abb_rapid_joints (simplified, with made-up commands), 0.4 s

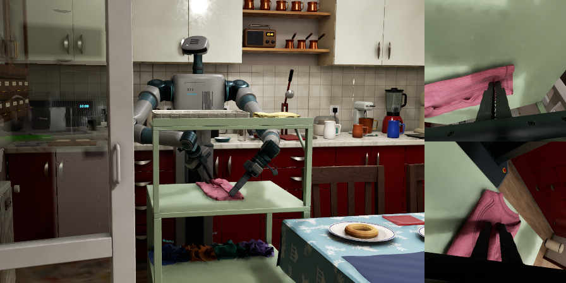R joints 61 28 -78 88 -79 78 -158, 523 -24 838, -40 45 -80, -38 71 59, 20. L joints 59 11 -48 41 86 -73 95, 775 33 823, 1 -67 -74, 99 -8 9, 3. Torso joints 750. Base. Camera 2793 -467 1301, -97 20 -12, 20 98 1
T_ROB_R: MoveAbsJ [60.9,27.5,-77.7,87.5,-79.4,77.6,-157.9], v10, fine, tool0;
T_ROB_R: g_MoveTo 19.8;
T_ROB_L: MoveAbsJ [58.7,10.9,-48.3,40.7,86.0,-73.4,95.2], v10, fine, tool0;
T_ROB_L: g_MoveTo 3.4;
Set_torso [750.0];
Set_base [0.0,0.0,0.0];

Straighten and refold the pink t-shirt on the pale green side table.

T_ROB_R: MoveAbsJ [61.5,28.9,-77.4,87.7,-79.0,78.4,-158.3], v20, fine, tool0;
T_ROB_L: g_MoveTo 1.5;
Set_base [0.0,0.1,0.0];
